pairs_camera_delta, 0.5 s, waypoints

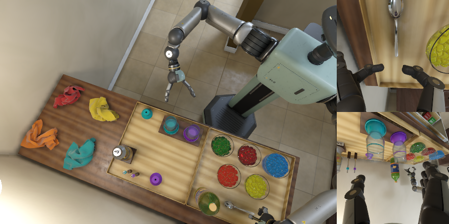R 62 -86 1007, 20 91 37, 97 -23 5, 126, tips 0 -76 145, 23 74 147, 0 74 147, -23 74 147. L 483 582 994, 1 33 94, 45 -85 29, 37, tips 0 28 129, 23 -103 129, 0 -26 131, -23 -99 132. Base. Camera 1232, -1 -27 -96

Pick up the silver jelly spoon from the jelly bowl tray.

R: position x=+0 y=+0 z=+0 rotation rx=+0.0 ry=+0.1 rz=+0.0 thumb thumb_x=+0 thumb_y=+1 thumb_z=+1 index index_x=+0 index_y=-1 index_z=+0 middle middle_x=+0 middle_y=+0 middle_z=+0 ring ring_x=+0 ring_y=+0 ring_z=+0 | L: position x=-11 y=+11 z=+24 rotation rx=-0.1 ry=-3.0 rz=-5.9 grip=+1 thumb thumb_x=+0 thumb_y=+0 thumb_z=+0 index index_x=+0 index_y=+0 index_z=+1 middle middle_x=+0 middle_y=+0 middle_z=+0 ring ring_x=+0 ring_y=-3 ring_z=-3 | base forward=+0 left=+0 turn_left=+0.0
